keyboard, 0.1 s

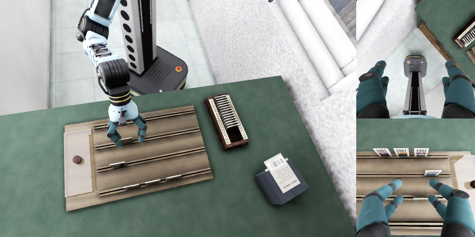R -97 653 205, 13 82 -56, -97 0 -23, 53, tips 19 -35 131, 19 34 131, -19 35 131, -19 -35 131. L 361 423 679, 0 100 0, -54 0 -84, 112, tips 19 66 131, 19 -66 131, -19 -66 131, -19 66 131. Base. Camera 759, 9 92 39, 100 -10 0

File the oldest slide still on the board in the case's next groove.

R> a2 f6
